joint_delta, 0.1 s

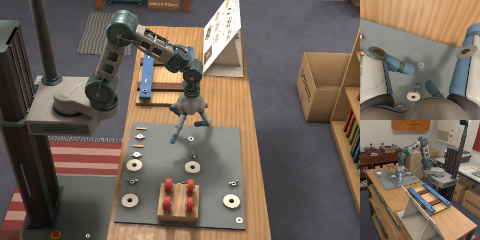R joints 27 -21 12 117 0 52 26, 540 -108 71, -1 0 -100, 86 -52 -1, 38, tips 0 -28 127, 124 0 138, 0 29 128, -124 0 138. Torso joints 588. Base. Camera 496 -1463 1308, 0 75 -67, 100 2 2

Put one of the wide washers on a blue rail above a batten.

R510507523488505487478498t500501500i499500500m500499500r501500500
